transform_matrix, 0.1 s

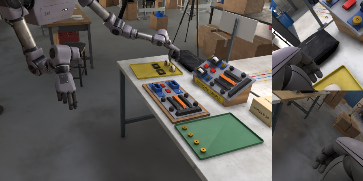R 443 -300 214, 0 0 -100, 79 -61 0, 29, tips 15 25 124, 22 69 125, 5 69 125, -11 40 66, -27 38 60. L 515 665 97, 0 0 -100, -68 -73 0, 30, tips 15 -24 125, 22 -69 125, 5 -69 126, -11 -40 66, -27 -38 60. Base. Camera 1100 -874 773, -44 74 -50, 86 52 2
right matrix: 0.608 0.794 0.002 0.443 0.794 -0.608 0.001 -0.300 0.002 0.001 -1.000 0.214; gripper: 0.029; thumb: 0.015 0.025 0.124; index: 0.022 0.069 0.125; middle: 0.005 0.069 0.125; ring: -0.011 0.040 0.066; little: -0.027 0.038 0.060
left matrix: 0.735 -0.678 0.003 0.515 -0.678 -0.735 -0.003 0.665 0.004 0.000 -1.000 0.097; gripper: 0.030; thumb: 0.015 -0.024 0.125; index: 0.022 -0.069 0.125; middle: 0.005 -0.069 0.126; ring: -0.011 -0.040 0.066; little: -0.027 -0.038 0.060
base: 0.000 0.000 0.000

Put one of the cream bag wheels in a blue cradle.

right index: 0.023 0.068 0.125; middle: 0.005 0.068 0.125; little: -0.027 0.038 0.059
left matrix: 0.735 -0.678 0.003 0.516 -0.678 -0.735 -0.003 0.665 0.004 0.000 -1.000 0.092; thumb: 0.015 -0.024 0.124; index: 0.022 -0.070 0.125; ring: -0.012 -0.040 0.066
